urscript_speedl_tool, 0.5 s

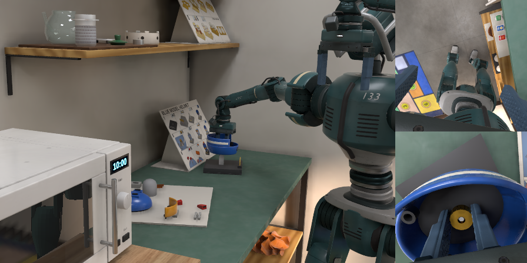R 122 519 2059, 0 100 -1, -92 0 40, 27. L 342 111 1099, 0 100 0, -60 0 80, 110. Base. Camera 619, 0 21 98, 100 -2 0

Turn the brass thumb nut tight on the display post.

speedl(in_tool([0.000, 0.001, 0.000, 0.00, 0.01, 2.19]), a=5) # right
rq_move(255) # right
speedl(in_tool([0.000, 0.000, 0.000, 0.00, 0.00, 0.00]), a=5) # left
rq_move(0) # left
set_base([0.000, 0.000, 0.000])
